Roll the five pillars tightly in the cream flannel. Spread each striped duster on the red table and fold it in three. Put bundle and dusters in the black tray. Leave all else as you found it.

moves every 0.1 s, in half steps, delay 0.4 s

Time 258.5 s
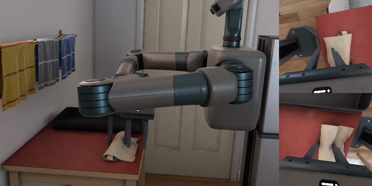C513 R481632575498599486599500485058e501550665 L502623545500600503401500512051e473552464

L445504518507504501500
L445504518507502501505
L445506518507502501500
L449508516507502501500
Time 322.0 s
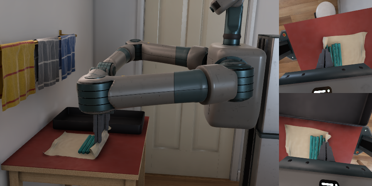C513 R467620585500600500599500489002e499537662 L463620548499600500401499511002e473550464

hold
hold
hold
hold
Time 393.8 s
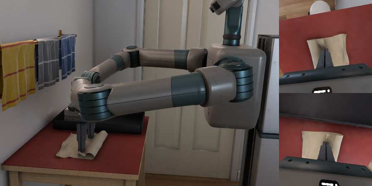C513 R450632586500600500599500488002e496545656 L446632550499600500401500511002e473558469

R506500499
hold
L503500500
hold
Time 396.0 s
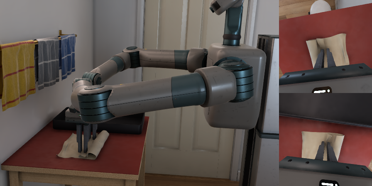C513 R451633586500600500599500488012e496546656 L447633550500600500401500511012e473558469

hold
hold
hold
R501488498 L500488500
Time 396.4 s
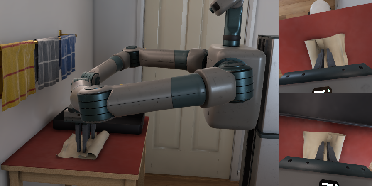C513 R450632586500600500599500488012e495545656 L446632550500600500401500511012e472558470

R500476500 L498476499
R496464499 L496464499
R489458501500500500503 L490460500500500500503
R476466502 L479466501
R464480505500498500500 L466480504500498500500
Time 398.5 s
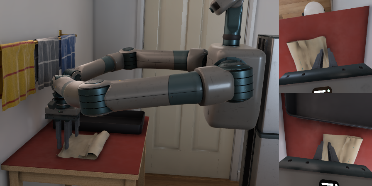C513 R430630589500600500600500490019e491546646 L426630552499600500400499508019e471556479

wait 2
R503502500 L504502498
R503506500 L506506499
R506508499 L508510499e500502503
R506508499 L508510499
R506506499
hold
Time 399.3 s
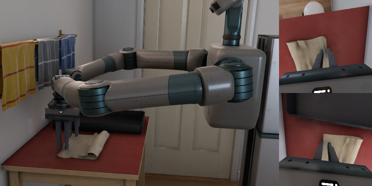C513 R430631589500600500600500491019e491547646 L427631552499600500400499508019e471557479

hold
hold
hold
R503500500 L503500500
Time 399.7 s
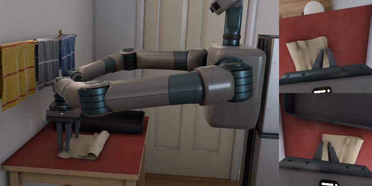C513 R430632589500600500600500491019e491548646 L427632552499600500400499508019e471557479

R503502500 L503502500
R503504500 L503504500
R503506500 L502506501
R501506498 L500506500
R503508500
R500506500500500500497
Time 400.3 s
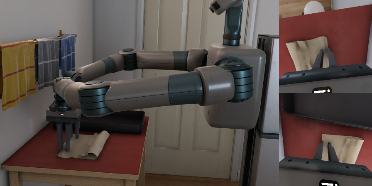C513 R431633589500600500600500491019e491548646 L428633552499600500400499508019e471557479

R503506500500500500496
hold
R503506500500500500503
hold
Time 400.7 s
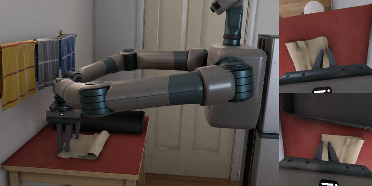C513 R430633589500600500600500491016e491548646 L428633552499600500400499508019e471557479

hold
hold
hold
R503504500500500500497 L503504500500500500496
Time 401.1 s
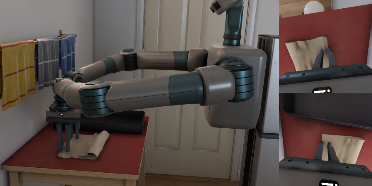C513 R431633589499600500600501491018e491548646 L428633552499600500400499508019e471557479

R504504501 L506504499
R506504499500500500492 L506504499500500500496
R508506499 L508504499
R508504499501500498497 L508504499500500500497
R510504500 L510504497
R510504500501500498495 L510504497500500500495
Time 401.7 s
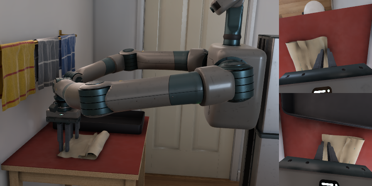C513 R431633589499600500600501491010e491548646 L428633552499600500400499508011e471557479

R511504499 L510504497
R511504499 L510504497
L508506499
R506506499498500499500
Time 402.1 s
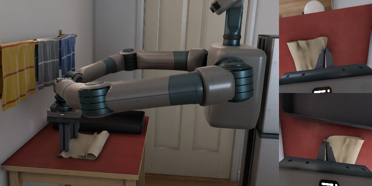C513 R431633589500600500600500491001e491548647 L428633552499600500400499508002e471557478

hold
R504504501
hold
hold
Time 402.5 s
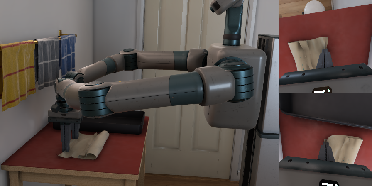C513 R432633588500600500600500491001e492548647 L429633552499600500400499508002e471557478

R506494499500502500500 L504496498
R506484499 L506484499498502499500
R508468499500504500500 L507470498500504500500
R511452499500504500500 L511454499500504500500
R515446497 L515448497
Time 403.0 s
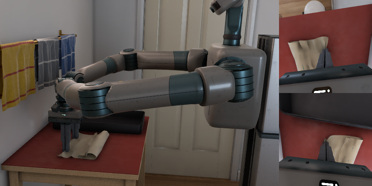C513 R432633588500600500600500491001e492548647 L429633552499600500400499508002e471557478

R520444497 L520448497
R525448497 L522452497
R530452498 L528454496
R535454497 L532456497
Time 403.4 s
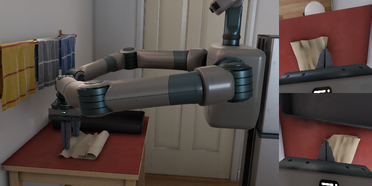C513 R433629588500600500599500489001e492546649 L430630552499600500400499510002e471556477

R539456495e507470513 L538460497
R544462496 L542464495
R546466495 L545468494
R551474494502500501500 L548474494500502500500e503486480
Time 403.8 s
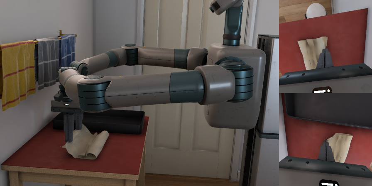C513 R437621588500600500599500489001e493541651 L433622551499600500401499510002e471552475

R552478492500500503500 L549478495500502503500e503484480
R553484493501500506500 L549484495501500506500
R553488493501500508500 L549488495501500508500
R553494493501500511500 L549494495501500511500
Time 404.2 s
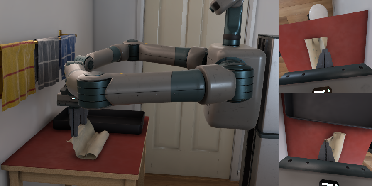C513 R443614587499600500599501489001e495537655 L440616551499600500401499510002e471549471

R552500495502500514500 L549500495500500513500
R552506495502500514500 L551506494502500514500
R552510495502500514500 L549510495502500514500
R551516494502500514500 L548514494502500514500
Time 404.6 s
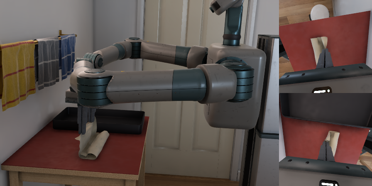C513 R453611586495600501599505489001e498534659 L449613550495600501401495511002e472546467

R548520494502500514500 L545518494502500514500
R545526494501500516500 L541524496502500517500
R539528495501500516500 L538528497502500517500
R534528496500500513500 L532526497502500514500
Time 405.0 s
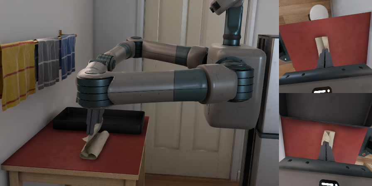C513 R460612585488599502599512489001e500533662 L455613549488599501401488511002e473547464

R525522497500500510500e500512500 L524520498500500510500
R516512499501500506500 L514510498501500506500
R508504499
hold
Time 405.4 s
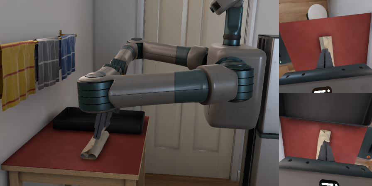C513 R468617584478598502597522489001e500536664 L463618548478597502403477510002e473550462

hold
hold
hold
hold
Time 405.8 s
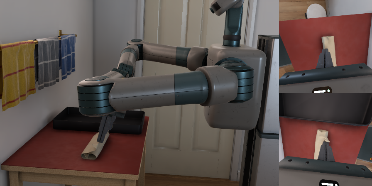C513 R470619584475597503596525489001e500537664 L465620548474597503404474510002e473551462

R502500501
R502500501502500501500
hold
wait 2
R504502498500500503500 L503502500500500503500
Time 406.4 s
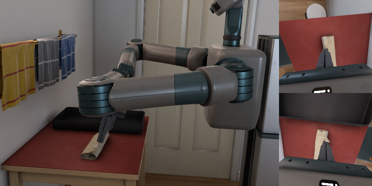C513 R470620584475597503596525489001e500537664 L465620548474597503404474510002e473552462

R506506499499500504500 L506504499501500506500
R510510497499500507500 L508510499501500508500
R511512499501500508500 L511512499501500508500
R514514498501500511500 L511512499500500510500
R514514498501500511500 L513512500500500510500
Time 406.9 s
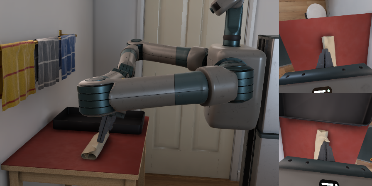C513 R470620584474597503596526489001e500537664 L465620548474597503404474510002e473552462

R514516498501500511500 L511514499501500511500
R511516499501500511500 L511516499501500511500
R510518497501500511500 L510516497501500511500
R508518499501500511500 L508516499501500511500
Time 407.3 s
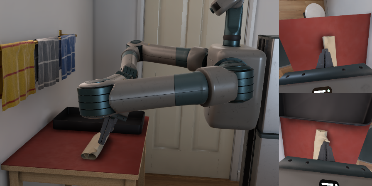C513 R472622584469595504594531489001e500539664 L466622548469595503406469510002e473554463

R508518499500500510500 L507516501500500510500
R506518499501500508500 L506516499501500508500e502512504
R503516500 L503514500499500507500e500508503
R501512498501500506500 L501510498501500506500e502506501
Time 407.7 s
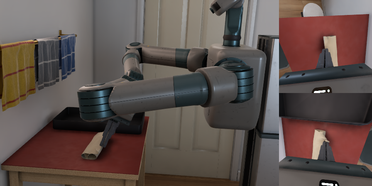C513 R473625584464593504593536489001e499542663 L468625548464593504407464510002e474556463

hold
hold
L503500500
hold
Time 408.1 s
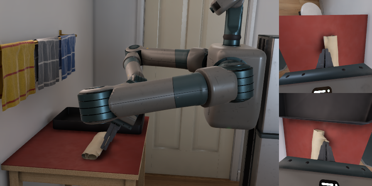C513 R474628584459591505591541489001e499545662 L468628548459591504410459510002e474558464

hold
hold
R502500501499500494500 L500500500499500494500
R502504501499500489500 L500504500499500489500
R499506502497500480500 L500506500497500480500
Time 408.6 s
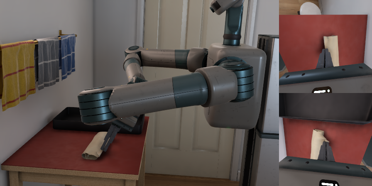C513 R474629584458591505590542489001e499546662 L468629548458591504410458509002e474558464

R498508499498500473500 L500508500498500473500
R498508499496500469500 L500508500499500469500
R498508499497500468500 L500510500497500468500
R500508500496500466500 L500510500497500468500
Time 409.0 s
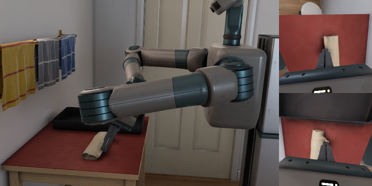C513 R474630584462592504592539489001e499546662 L468629548461592504408461510002e474558464

R500508500496500469500 L502508501497500468500
R501506498495500474500 L503506500498500473500
R500504497496500479500 L503504500499500479500
hold
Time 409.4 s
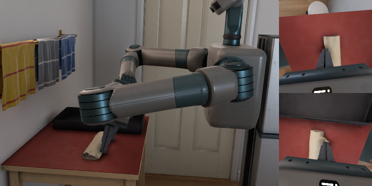C513 R473631584478598503597522489001e500545663 L468631548478598502403478510002e474558462

hold
hold
hold
hold
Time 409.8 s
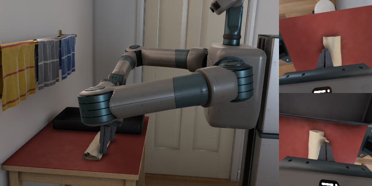C513 R473633584493600500599507488001e499545663 L468632548493600501401493511002e474558463

hold
L501500498
hold
hold
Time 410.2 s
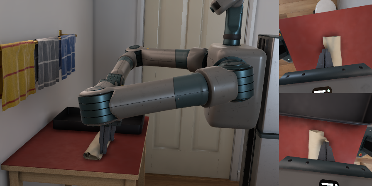C513 R473633584495600500599505488001e499545663 L468632548494600501401494510002e474558463

L500500500
hold
hold
L501500498
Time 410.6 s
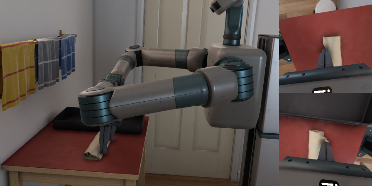C513 R473633584494600500599505488001e499545663 L468632548494600501401494511002e474558463

hold
hold
hold
hold
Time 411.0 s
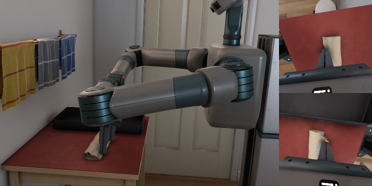C513 R473633584494600500599506488001e499545663 L468633548494600501401494511002e474559463

hold
R504498501501500493510 L504500498498502493510
R507498501501500488509 L505500496497502488508
R508498499500500490500 L507500498
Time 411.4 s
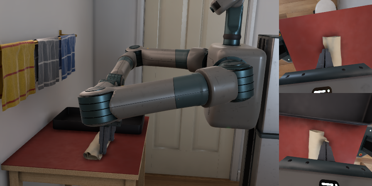C513 R473633584494600500599506488001e499545663 L468633548494600501401494511002e474559463

R508498499 L507500498
R508498499500500497500 L508500499500500497500
R510498500 L508498499
R513498503 L514498495
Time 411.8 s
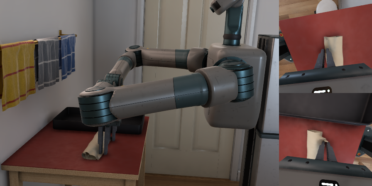C513 R473633584498600501599502488010e499545662 L468633547498600500401498511010e474559463

R519498507e505498509 L519498492
R529498515e509494515 L530498488
R535498520500500500504 L535498487500500500506
R538492519 L535490487
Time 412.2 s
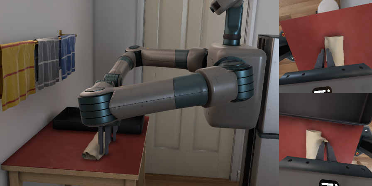C513 R475633584500600500599500488010e499545662 L469633547500600500401500511010e474559463

R532484517500500500510 L526480490500500500515
R521472509 L515468494e498476496
R509462505500500500507 L506462499500500500509
R491462498 L492464504
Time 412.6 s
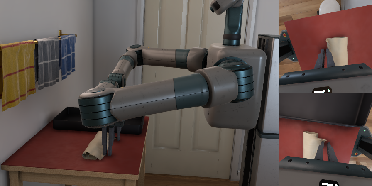C513 R480632587500600500599500488014e501544666 L474633545500600500401500511010e475559461

R478466496500500500508 L479468507500500500507
R466472494 L470472510
R459474494500500500507 L464474510500500500508
R459474494 L464474510
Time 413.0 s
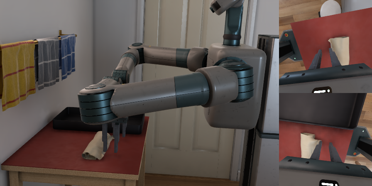C513 R482628588500600500599500488031e502542668 L476628545500600500401500511033e474556460

R459476494500500500509 L463476512500500500508
R458480493 L463482512
R457488490500500500509 L462488513500500500509
R456496489 L462496513
